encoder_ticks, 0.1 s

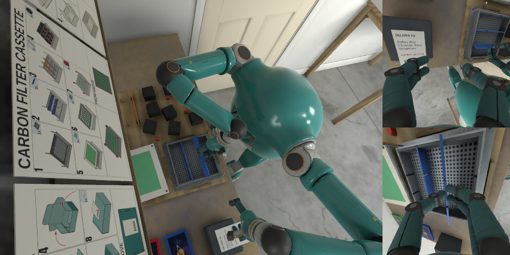R joints 130 29 -82 129 -97 93 137, 339 31 77, 36 -6 -93, -92 15 -37, 0, tips 0 -9 145, 12 7 147, -12 8 147. L joints 63 119 -22 123 -45 77 -64, 368 297 186, -1 -33 -94, -14 -93 33, 67, tips 0 43 145, 12 -42 147, -12 -42 147. Torso joints 374. Base. Camera 608 233 1004, -27 -33 -91, -90 42 11
3530,2380,1109,3512,944,3102,3609,0,0,-9,145,12,7,147,-12,8,147,2763,3405,1792,3443,1534,2926,1319,67,0,43,145,12,-42,147,-12,-42,147,374,0,0,2048

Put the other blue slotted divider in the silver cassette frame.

3524,2383,1110,3515,942,3096,3609,0,0,0,141,12,-1,143,-12,0,144,2763,3405,1793,3443,1534,2926,1320,67,0,42,146,12,-42,147,-12,-42,147,374,0,0,2048
